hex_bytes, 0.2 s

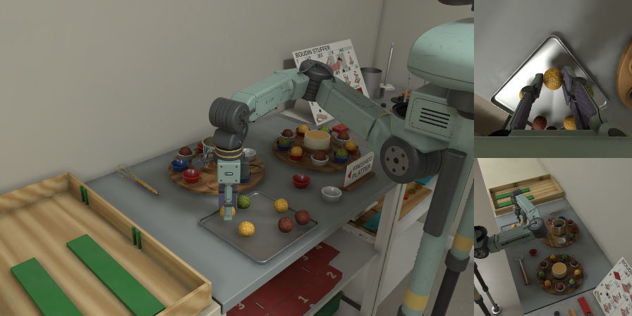R -9 577 866, 0 100 0, -4 0 100, 35. Base. Camera 1445, 1 45 89, 100 -2 0

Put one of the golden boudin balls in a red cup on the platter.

83A9536918028007BDB8A800800800
